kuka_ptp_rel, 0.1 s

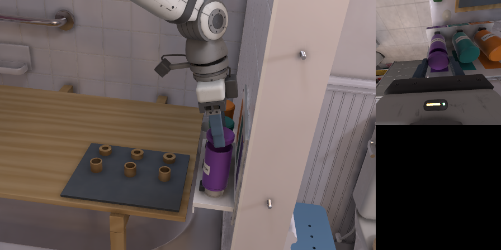R joints 37 24 97 -12 49 48, 495 -378 327, 4 -24 -97, 98 21 -1, 54. Torso joints 582. Base. Camera -177 -507 735, 83 24 -50, 32 -95 7

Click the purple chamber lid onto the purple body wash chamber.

PTP_REL {A1 0.11, A2 0.35, A3 0.19, A4 -0.07, A5 -0.53, A6 0.02}
GRIP(45.0)
